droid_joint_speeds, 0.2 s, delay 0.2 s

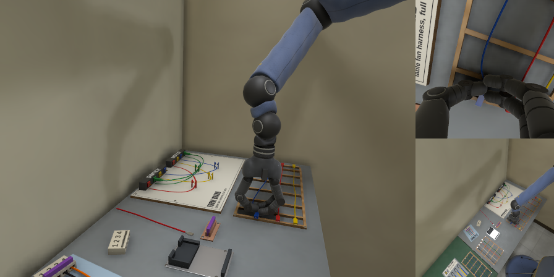R joints 81 72 -125 122 -52 -24 -52, 449 -449 9, 1 1 -100, -100 -8 -1, 0, tips 0 -7 160, 15 7 159, -15 10 161. Torso joints 863. Base. Camera 538 329 446, 8 -96 -27, -99 -10 4

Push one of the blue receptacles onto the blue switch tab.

[0.10, 0.07, 0.07, 0.09, -0.17, 0.05, 0.13, 1.00, 0.000, 0.000, 0.000, 0.000, 0.000, 0.000, 0.000, 0.000, 0.000, 0.001, 0.000, 0.000, 0.00]
